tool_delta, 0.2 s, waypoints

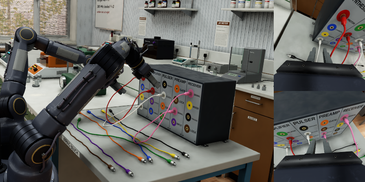R 102 272 1367, 67 71 24, 34 0 -94, 25. L -53 364 1582, 73 66 17, 51 -37 -78, 25. Base. Camera 496, 1 22 98, 100 -7 0

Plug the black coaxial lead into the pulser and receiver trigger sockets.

R505549496487500513500 L501498466513502492500 B501500500
